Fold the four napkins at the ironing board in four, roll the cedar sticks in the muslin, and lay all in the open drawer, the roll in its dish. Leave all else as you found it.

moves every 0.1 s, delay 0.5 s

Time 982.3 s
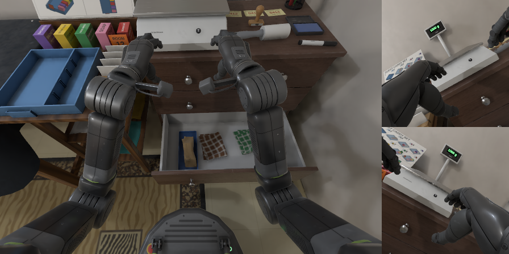C558 R518579361478574563494434575081t515499624i521595625m504595625r487595621l473593608e554620271 L475579359519574564498566425081t515501624i521405625m504405625r488405622l473407608e432621268 E500549

R498481499e511477492 L498482500e514474500
R499480499e511477493 L498481499e514474501
R499482500e511478493 L498483499e514475500
R498481500e511477493 L499481500500500500500e515474501
R498481500e510477494 L499480500e515474502
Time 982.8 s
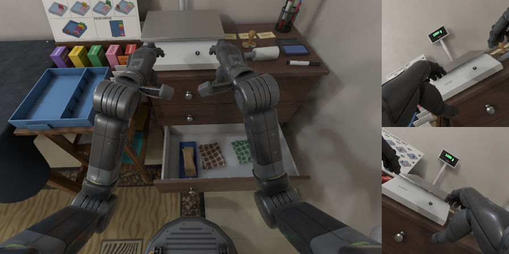C554 R518581369478575563494435575081t515499624i521595625m504595625r487595621l473593608e553620276 L475581366519574564498566425081t515501624i521405625m504405625r488405622l473407608e433621272 E500549

R498480499e510477494 L498480500e515474502
R498480499e511477494 L498481499e515475501
R498481499e511478494 L498482499499500500500e515475501
R498481500499500500500e511478495 L498481499e516475502
R499482500e511478494 L498482500e516476501
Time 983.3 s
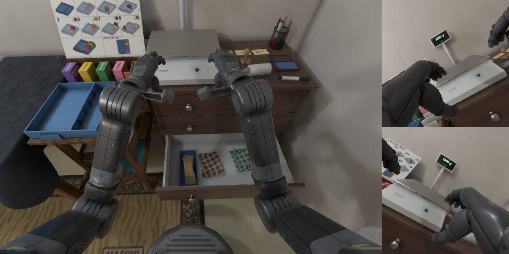C552 R518584374478575563494435575081t515499624i521595625m504595625r487595621l473593608e553620279 L475583372519574564497566425081t515501624i521405625m504405625r488405622l473407608e433621275 E500549

R499486500e511480492 L498487500e516477498
R498492499e511487492 L498492500e516484498
R498498499
hold
hold
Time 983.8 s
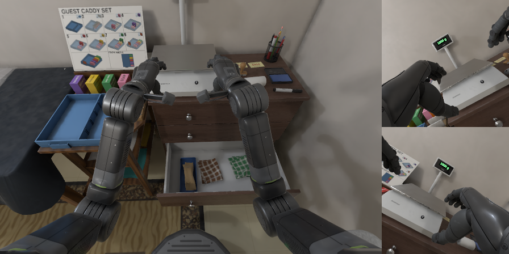C550 R518585378478575563494435576081t515499624i521595625m504595625r487595621l473593608e552620281 L475585376519575563497565424081t515501624i521405625m504405625r488405622l473407608e434622277 E500549

L499500499
hold
hold
B499502496
B496506485
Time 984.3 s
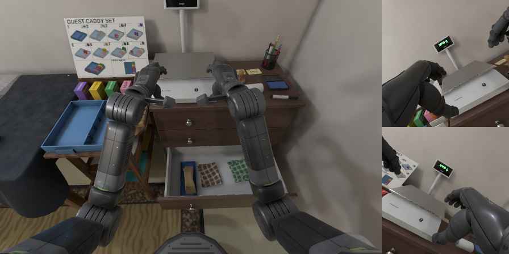C549 R517588380478575562494435576081t515499624i521595625m504595625r487595621l473593608e551621280 L474588377519575563497565424081t515501624i521405625m504405625r488405622l473407608e435623277 E500549

B491512469
B487520453
B484526440
B482530431
B479532428
